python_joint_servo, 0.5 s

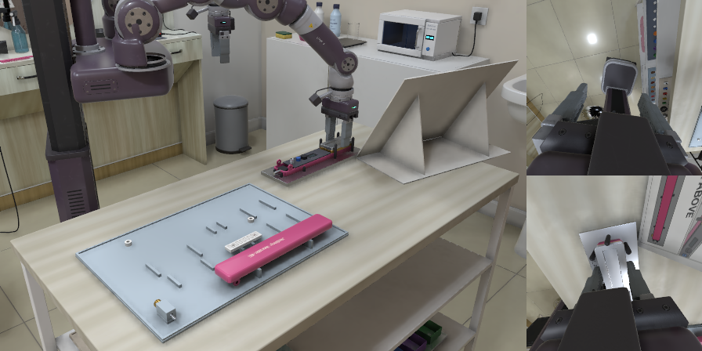R joints 6 62 30 42 0 46 -28, 576 -242 50, 0 0 -100, 38 -93 0, 45. L joints -16 17 4 134 0 25 16, 333 108 236, 0 0 -100, 0 -100 0, 94. Torso joints 819. Base. Camera -70 -1414 572, 30 85 -43, 94 -34 0
right.servo_j([0.102, 1.090, 0.517, 0.725, -0.003, 0.811, -0.488])
right.gripper.move(0.045)
left.servo_j([-0.288, 0.304, 0.062, 2.337, 0.000, 0.438, 0.288])
left.gripper.move(0.094)
torso.move(0.819)
base.move(0.000, 0.000, 0.000)

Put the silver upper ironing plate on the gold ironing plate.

right.servo_j([0.103, 1.089, 0.521, 0.728, -0.002, 0.806, -0.491])
right.gripper.move(0.060)
left.servo_j([-0.288, 0.303, 0.062, 2.338, 0.000, 0.439, 0.288])
